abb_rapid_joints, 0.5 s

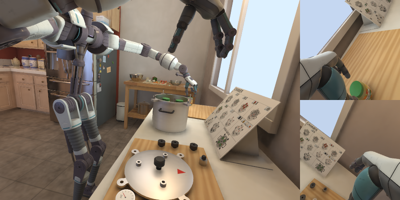R joints 67 64 -34 102 68 -85 20, 687 -436 1268, -1 0 -100, 99 12 -1, 119, tips 21 -14 152, 34 129 154, 9 130 155. L joints 98 62 -112 75 110 -32 -33, 775 498 974, 7 10 -99, -83 56 -1, 36, tips 21 -19 154, 22 -96 155, 9 -54 93. Torso joints 562. Base. Camera 646 -895 1213, -18 96 -24, 98 20 8
T_ROB_R: MoveAbsJ [67.3,63.6,-34.0,102.0,68.1,-85.1,20.0], vmax, fine, tool0;
T_ROB_R: g_MoveTo 119.0;
T_ROB_R: Set_thumb [21.4,-13.7,151.9];
T_ROB_R: Set_index [34.0,129.4,153.7];
T_ROB_R: Set_middle [8.9,130.3,154.5];
T_ROB_L: MoveAbsJ [97.8,61.6,-111.9,75.5,110.1,-31.8,-33.5], vmax, fine, tool0;
T_ROB_L: g_MoveTo 36.0;
T_ROB_L: Set_thumb [21.1,-18.9,153.5];
T_ROB_L: Set_index [21.7,-96.5,155.0];
T_ROB_L: Set_middle [8.6,-54.2,92.6];
Set_torso [561.6];
Set_base [0.0,0.0,0.0];

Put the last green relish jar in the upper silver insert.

T_ROB_R: MoveAbsJ [67.3,63.7,-34.0,102.1,68.2,-85.1,20.0], vmax, fine, tool0;
T_ROB_R: Set_thumb [21.2,-13.5,151.9];
T_ROB_R: Set_middle [8.3,130.3,154.5];
T_ROB_L: MoveAbsJ [94.7,60.7,-110.8,73.9,110.7,-30.2,-34.9], vmax, fine, tool0;
T_ROB_L: g_MoveTo 36.1;
T_ROB_L: Set_thumb [21.1,-19.1,153.5];
T_ROB_L: Set_index [21.7,-96.6,155.0];
T_ROB_L: Set_middle [8.6,-54.4,92.2];
Set_base [-0.1,-0.1,0.0];
